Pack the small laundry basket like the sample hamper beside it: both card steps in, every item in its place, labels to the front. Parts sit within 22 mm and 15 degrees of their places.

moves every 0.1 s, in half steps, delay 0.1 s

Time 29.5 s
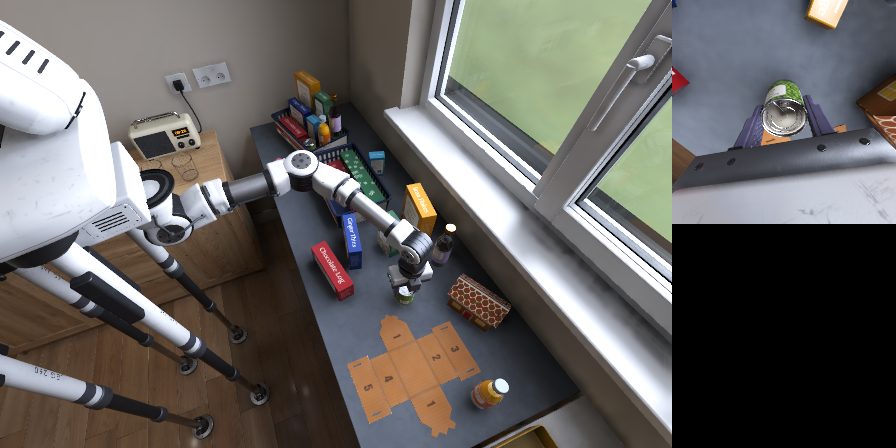C552 R541718354500600500598500521052e470642407

R490394520500492500500
R481400535501488502500
R471414556501480502500
R462430571500474500500
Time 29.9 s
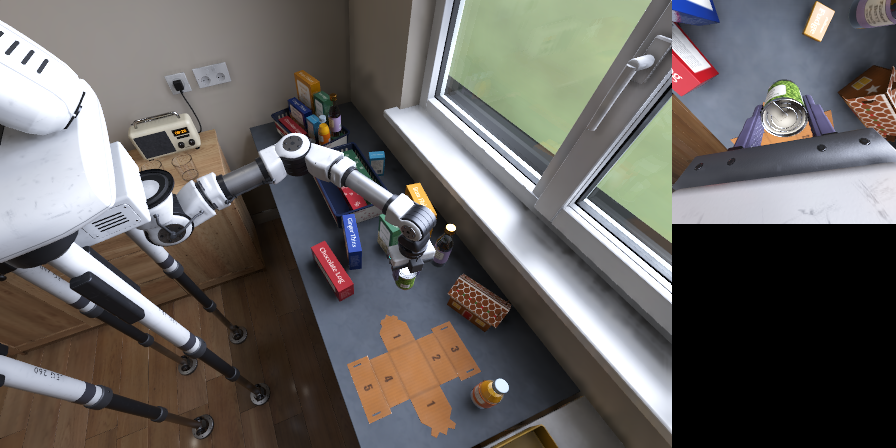C552 R539697359500600500597500525052e467630412

R456452585500468500500
R451470594499466503500
R451482598499466503500
R451486598500466500500
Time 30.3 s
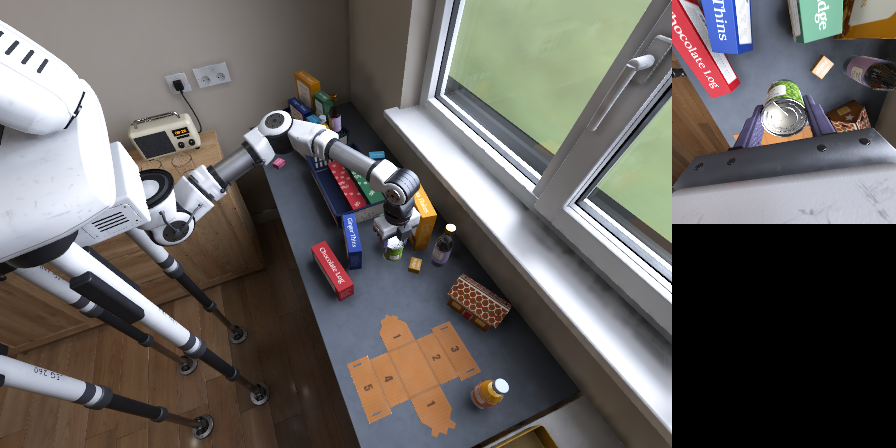C552 R530685376500600500589500546052e455623426

R450486596500464500500
R450486596500464500500
R450488596501464502500
R450488596501464502500e427492543
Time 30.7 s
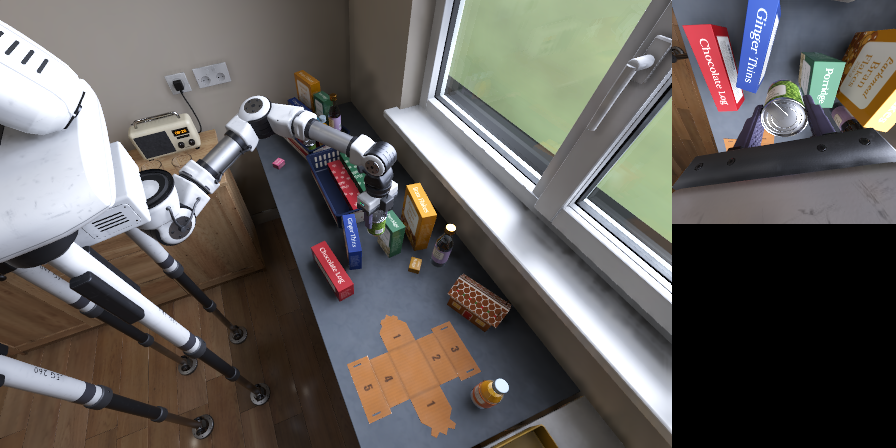C552 R519683396501600500574500568052e440619439

R450486596500466500500e427498541
R451486598500466500500e426494535
R451486598500464500500
R450490596501464502500
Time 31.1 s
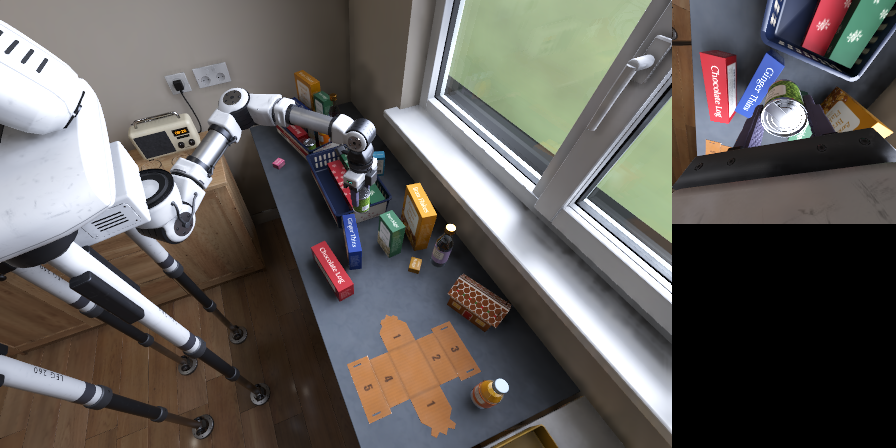C552 R508680417500600500554500584052e424618448

R450498596501466502500
R451512594500466500500
R460542579500472500500
R471568560500478500500
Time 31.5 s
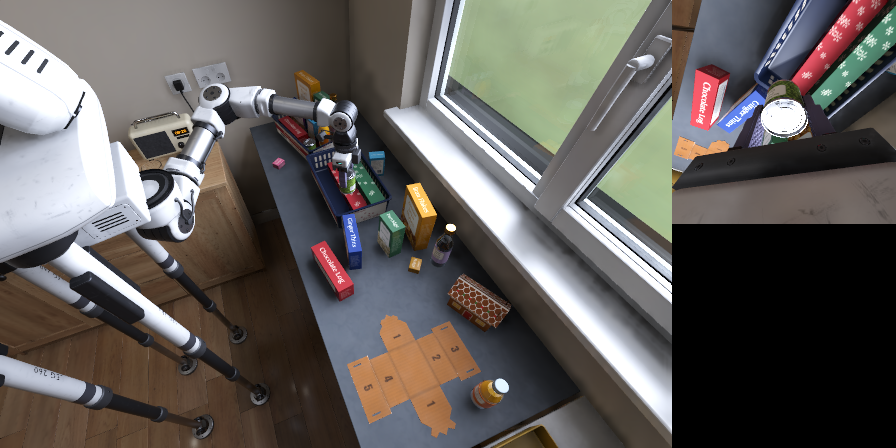C552 R498680437500600500530500595052e409617452

R483574534500488500500
R493558514500496500500
R499532503
R500510500
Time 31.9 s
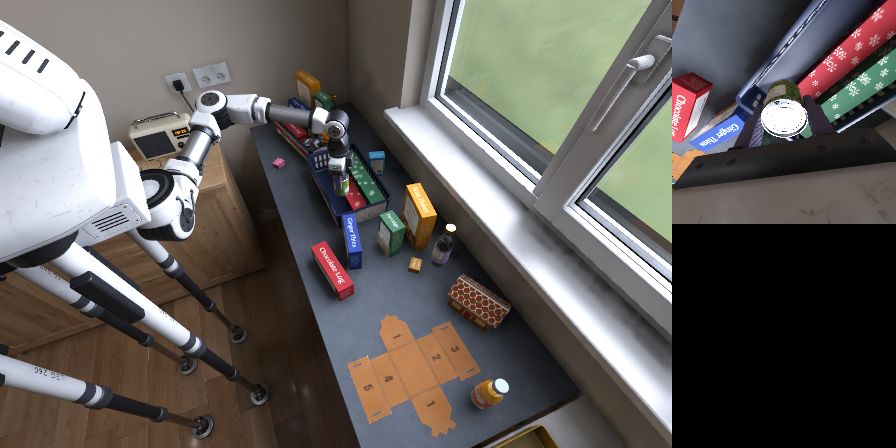C552 R493694446500600500520500598052e405624455

hold
hold
hold
hold
R496516495500498500500
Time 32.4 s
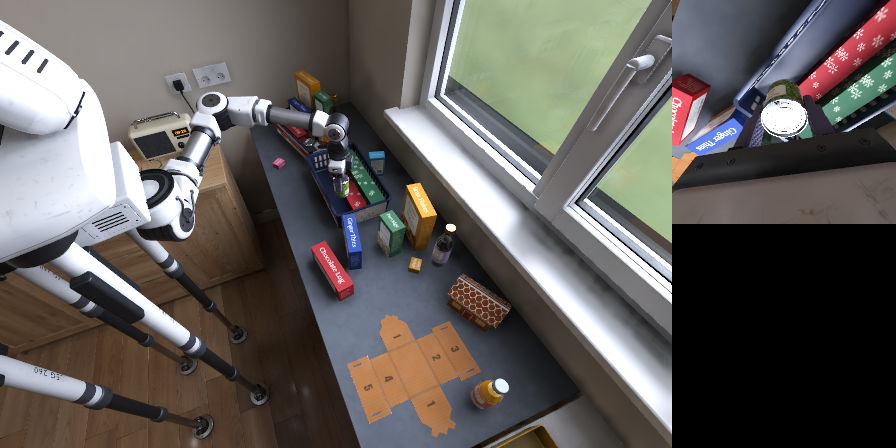C552 R493695446500600500520500598052e405624455

R492538493
R493556494
R497564499
R500570500
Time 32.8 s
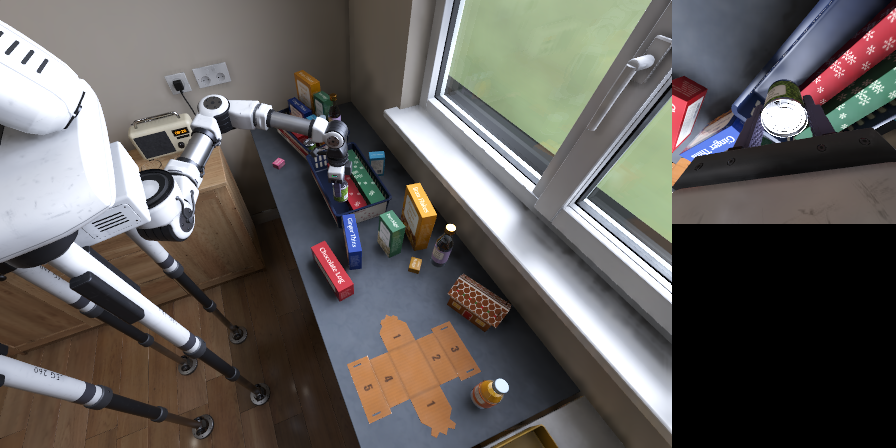C552 R492702445500600500519500598052e404628456

R500568500
R500560500
R500546500
R500534500
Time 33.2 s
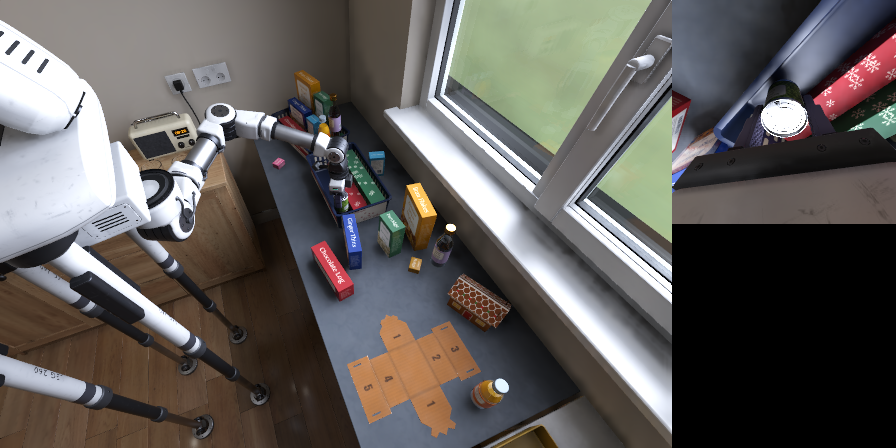C552 R492717445500600500520500598052e406635456

R500524500502500499516
R500512500
R500502500500500500500
hold
